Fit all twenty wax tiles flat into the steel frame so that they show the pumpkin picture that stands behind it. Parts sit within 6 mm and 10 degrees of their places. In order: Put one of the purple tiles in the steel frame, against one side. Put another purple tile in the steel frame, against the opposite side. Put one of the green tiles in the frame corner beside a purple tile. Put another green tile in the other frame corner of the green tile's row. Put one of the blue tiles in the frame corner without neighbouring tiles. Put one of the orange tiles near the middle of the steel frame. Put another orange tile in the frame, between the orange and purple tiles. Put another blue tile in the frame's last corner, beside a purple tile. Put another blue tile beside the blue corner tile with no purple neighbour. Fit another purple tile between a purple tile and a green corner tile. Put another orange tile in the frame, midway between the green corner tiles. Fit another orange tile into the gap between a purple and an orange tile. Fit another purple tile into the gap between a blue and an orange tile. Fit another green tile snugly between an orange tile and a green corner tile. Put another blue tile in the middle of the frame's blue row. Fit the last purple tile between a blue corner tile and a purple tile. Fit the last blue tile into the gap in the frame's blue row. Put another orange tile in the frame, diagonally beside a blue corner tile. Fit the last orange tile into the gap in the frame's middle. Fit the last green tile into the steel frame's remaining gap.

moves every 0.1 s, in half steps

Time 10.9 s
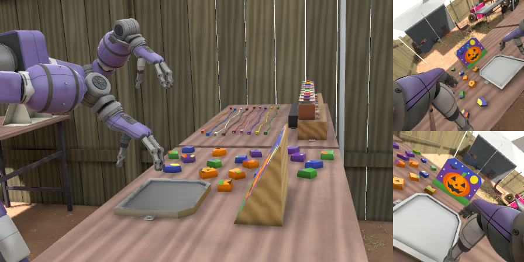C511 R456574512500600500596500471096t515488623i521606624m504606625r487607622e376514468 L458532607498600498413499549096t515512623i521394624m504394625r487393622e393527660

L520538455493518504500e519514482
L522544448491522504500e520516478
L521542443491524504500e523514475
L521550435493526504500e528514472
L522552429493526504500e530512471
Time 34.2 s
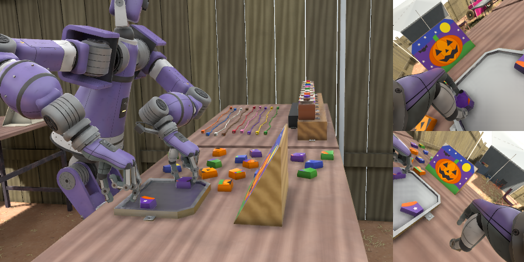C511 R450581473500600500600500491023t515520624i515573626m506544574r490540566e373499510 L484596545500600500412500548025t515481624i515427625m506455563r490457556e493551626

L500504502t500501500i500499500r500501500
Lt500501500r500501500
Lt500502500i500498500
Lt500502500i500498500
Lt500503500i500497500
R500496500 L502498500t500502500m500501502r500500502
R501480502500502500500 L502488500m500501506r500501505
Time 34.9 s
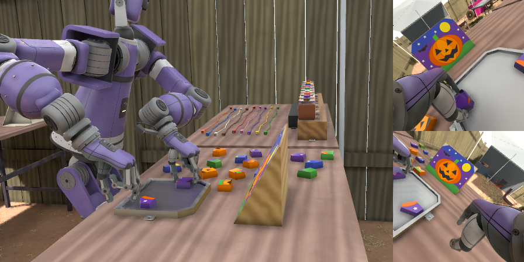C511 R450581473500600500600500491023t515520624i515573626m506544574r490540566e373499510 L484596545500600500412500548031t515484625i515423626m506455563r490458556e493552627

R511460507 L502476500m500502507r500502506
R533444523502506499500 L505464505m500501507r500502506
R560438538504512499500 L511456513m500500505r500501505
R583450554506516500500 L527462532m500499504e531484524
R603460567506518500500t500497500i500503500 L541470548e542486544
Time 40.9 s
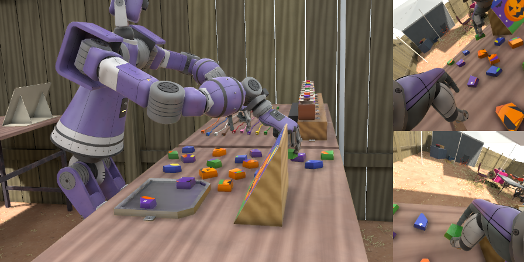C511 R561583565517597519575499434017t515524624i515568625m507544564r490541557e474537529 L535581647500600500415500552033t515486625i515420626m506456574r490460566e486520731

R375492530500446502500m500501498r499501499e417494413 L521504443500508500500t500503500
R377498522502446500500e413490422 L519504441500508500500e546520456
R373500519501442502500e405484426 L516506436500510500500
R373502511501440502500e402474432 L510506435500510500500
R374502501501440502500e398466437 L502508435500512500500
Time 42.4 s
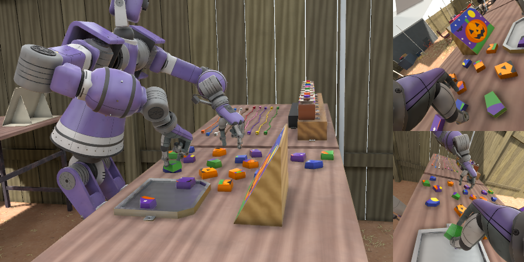C511 R473582544481597517567500575018t516524624i515568625m507545563r489543556e404509497 L522587607500600500432500573036t515488625i515418626m506456574r490460566e507537701

R417500405502442500500 L450512479500508500500
R422500400500444500500 L456512485500506500500e502512484
R431502400500446502500 L462512486500506502500
R437506399500450502500 L466512489
R449514411500458502500 L471514491500504500500
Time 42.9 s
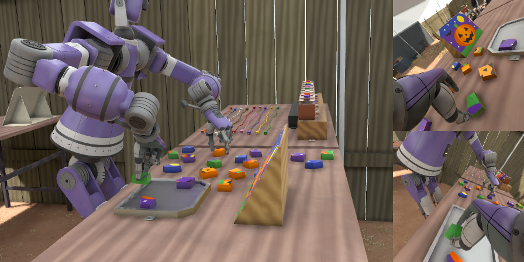C511 R454583519476597507526499597018t516524624i515568625m507545563r489543556e399505498 L511590603500600500435500576036t515488625i515418626m506456574r490460566e507541697

R458520423500466502500 L477516494
R473524446500476502500 L484514496
R484528467498486500500 L492514500
R494522484498494500500 L496510499
R497510495
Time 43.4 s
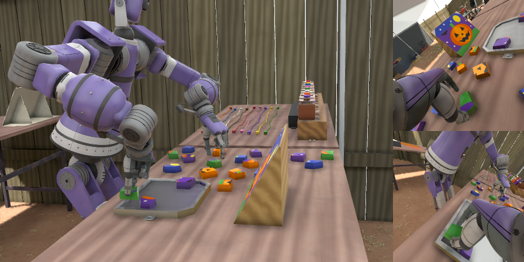C511 R449589509475597503511500599018t516524624i515568625m507545563r489543556e401507497 L508593602500600500436500577036t515488625i515418626m506456574r490460566e506544696

hold
hold
hold
R500504500500496500500 L497506495500502500500
R501508502500492500500 L494512492
R501514502500492502500 L493518494500502500500
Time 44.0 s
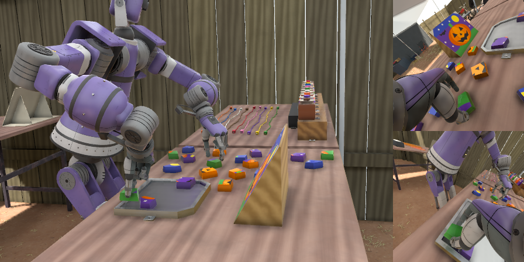C511 R449590509475597502508500600018t516524624i515568625m507545563r489543556e402508497 L508595601500600500437500578036t515488625i515418626m506456574r490460566e505545695

R500520500 L497520497
R498522500 L500518500
R500522500 L500510500t500497500i500503500
R502518500 L500506500t500491500i500508500
R500514500t500509498i501491498 Lt500488500i500512500
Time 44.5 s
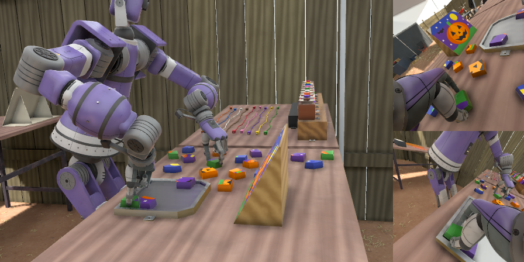C511 R449595509474596502507500600018t516524624i515568625m507545563r489543556e404510497 L507598601500600500437500578028t515483625i515423626m506456574r490460566e504546695

R498508500t500503499i500497499 Lt500489500i500512500
Rt500499500i500501500 Lt500500499i500502499
R496504499i500501500 Lt501495499i501506499m500500499r500499498
Rt501498500i501502500 Lt501490498i502510498m500500497r500500497
Rt500498500i500502500 Lt501488498i501511498r500500497
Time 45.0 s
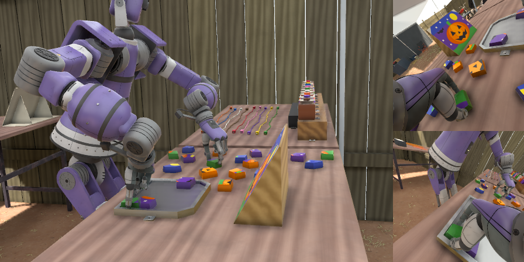C511 R449596509474596502507500600021t516521624i515570625m507545563r489543556e405510497 L507598601500600500437500578026t515482624i516425625m506456572r490460564e504546695

Rt500498500i500503500 Lt501487498i501512498m500500497r500500497
R500498500t500499500m500499504r500498504 L502498500m500500497r500500497
R500492500m500499506r500499505 L500480500m500500497r500500497
R500486500m500500506r500499505 L498460501500502500500m500500497r500500497
R500480500m500500506r501499505 L487442511500514500500e515462512
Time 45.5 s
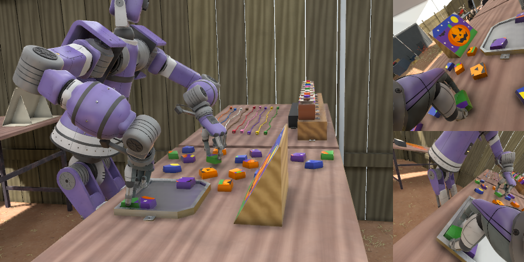C511 R449594509474596502507500600023t515520624i515573625m507544569r489542561e404510497 L507593601500600500438500579026t515482624i515426625m506456568r490460559e505545695

R500478502m500500505r501499504 L474436522500528500500m500500497r500499497
R502474507500500498500m500499504r500499504 L457452532500546500500
R505472514m500500502 L445476538500560502500m500500497
R506474526 L441492537501568502500r500499499
R509480537500498498500 L443498531502570500500
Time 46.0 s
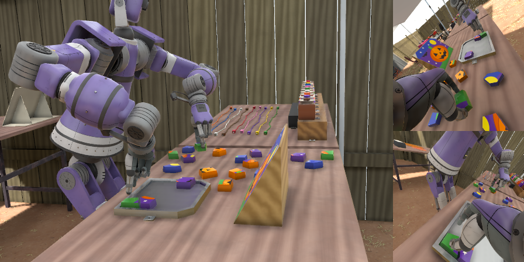C511 R450587513475597502507500600023t515520624i515573625m507544574r490540566e402507497 L495584609500600501481500598026t515482624i515426625m506456564r490458557e506533706

R512488542 L449500520500570500500m500499499r500499499
R511492544499500496500 L454500511500570502500e515464500
R510494542 L460500502500568502500e523468481
R509496539500500498500 L462500496500568502500
R510498535500498498500 L464502487500570500500
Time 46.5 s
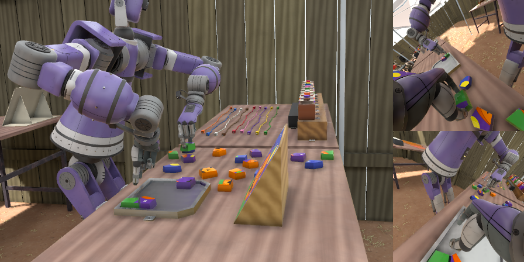C511 R452586524477597501506500600023t515520624i515573625m507544574r490540566e401507497 L483584611500600500541500591026t515482624i515426625m506455563r490458556e509526705

R508498533 L470500480500570500500
R507498529500500498500 L474500471502570500500
R506498524500500498500 L478500464502568500500
R505498522 L481500454500568500500
R504498517500500498500 L485500447500568502500
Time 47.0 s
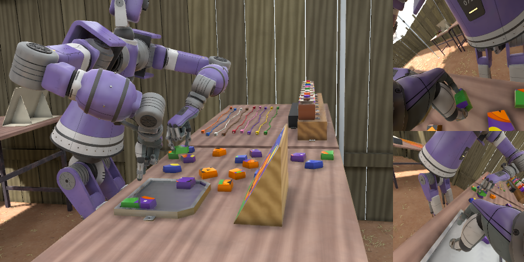C511 R454585530478598501506501600023t515520624i515573625m507544574r490540566e402507497 L478584602500600500586499550026t515482624i515426625m506455563r490458556e518526684

R503498513 L490500442500566502500
R501498511 L493500440500562500500e504500386
R502500507 L495500445498550500500
L498500450499542498500
L501504463500530498500
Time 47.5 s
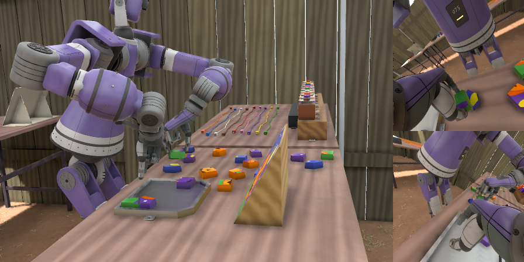C511 R455585532479598501506500600023t515520624i515573625m507544574r490540566e402507497 L476584588500600500600500505026t515482624i515426625m506455563r490458556e518527657

L501502473500522498500
L502502486
hold
hold
hold
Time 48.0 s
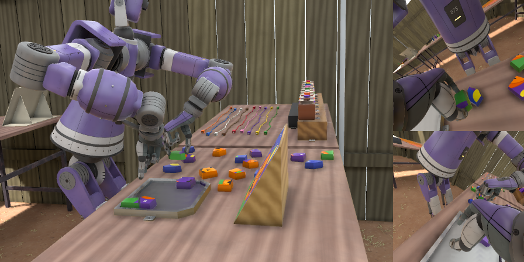C511 R455585532479598501506500600023t515520624i515573625m507544574r490540566e402507497 L477585585501600500600499499026t515482624i515426625m506455563r490458556e517527651

L500500500500500500500
B500500499
B501496492
B502488478
B503479463
R498502493 L498502493 B503472452
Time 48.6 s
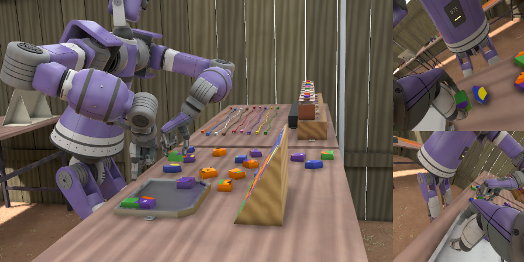C511 R449585527479598502511501599023t515520624i515573625m507544574r490540566e395507494 L474585578501600500600499493026t515482624i515426625m506455563r490458556e518527641

B503469447
B503470447
B503474453
B503481465
B502489479
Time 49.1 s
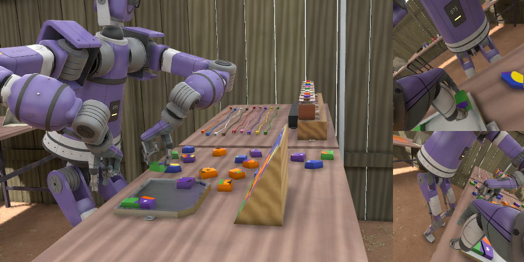C511 R429585508480598506528500596023t515520624i515573625m507544574r490540566e370507486 L462585555501600500597499476026t515482624i515426625m506455563r490458556e517527610

hold
hold
hold
hold
hold
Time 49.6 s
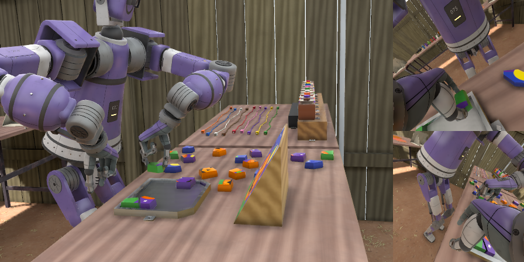C511 R428585508480598506529500596023t515520624i515573625m507544574r490540566e368507486 L462585554501600500597499475026t515482624i515426625m506455563r490458556e517527608

hold
hold
L500508500
L500516500500502502500
L500520500
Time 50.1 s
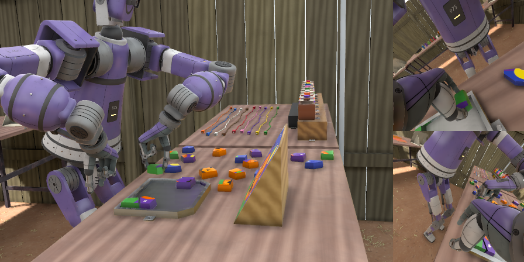C511 R427585507480598506529500596023t515520624i515573625m507544574r490540566e368507486 L461587554500600500597500474026t515482624i515426625m506455563r490458556e516528608

L500516500
L500510500
hold
hold
hold
L500506498
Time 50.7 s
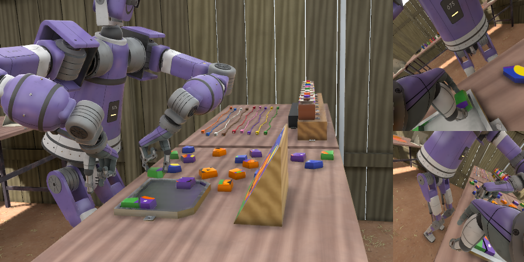C511 R427585507480598506529500596023t515520624i515573625m507544574r490540566e368507486 L461589553500600500597500474026t515482624i515426625m506455563r490458556e516530608

L502512499
L500518498
L500518498
L500520500
L500518500
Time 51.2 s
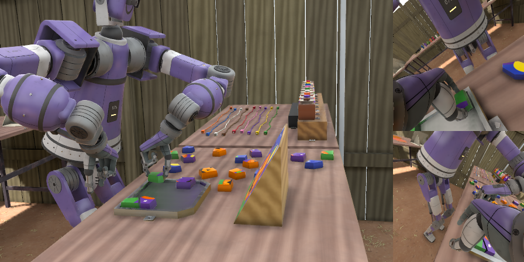C511 R427585507480598506529500596023t515520624i515573625m507544574r490540566e368507486 L462593553500600500597500474026t515482624i515426625m506455563r490458556e515532608

L500516500
L500510500t500491499i501509499r500499500
L500506502t500497500i500503500r500499500
Lt500501500i500499500r500501500
L500502502t500501500i500499500r500501500
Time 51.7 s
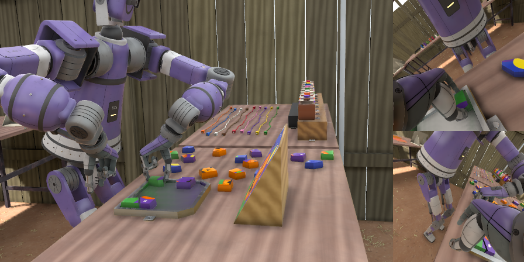C511 R427585507480598506529500596023t515520624i515573625m507544574r490540566e368507486 L462596553500600500597500474028t515483625i515424626m506455563r490458556e514533608

Lt500502500i500498500
Lt500502500i500498500
Lt500503500i500497500
R501500502 L500496500t500502500m500501502r500500502
R508500517 L500482500t500501500m500501506r500501505
R518500534499500498500 L501466502m500502507r500501505
R531502555499498496500 L513454522m500500506r500501506e522470520
